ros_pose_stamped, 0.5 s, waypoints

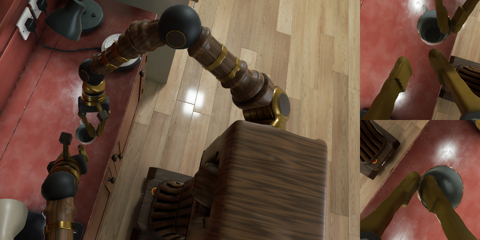R 494 -114 151, -14 55 -82, 92 37 9, 3. L 520 -23 206, 20 -53 -82, -86 -49 11, 26. Camera 318 124 1037, -8 -37 -93, -96 -22 17
right_pose: {position: {x: 0.4938, y: -0.1138, z: 0.1505}, orientation: {x: -0.523, y: -0.799, z: -0.202, w: 0.218}}
right_gripper: {position: 0.0031}
left_pose: {position: {x: 0.5200, y: -0.0228, z: 0.2057}, orientation: {x: 0.834, y: -0.464, z: 0.227, w: 0.193}}
left_gripper: {position: 0.0260}

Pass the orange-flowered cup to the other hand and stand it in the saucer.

right_pose: {position: {x: 0.5002, y: -0.2664, z: 0.1457}, orientation: {x: -0.718, y: -0.631, z: -0.252, w: 0.150}}
right_gripper: {position: 0.0000}
left_pose: {position: {x: 0.5196, y: -0.0186, z: 0.2078}, orientation: {x: 0.835, y: -0.465, z: 0.224, w: 0.193}}
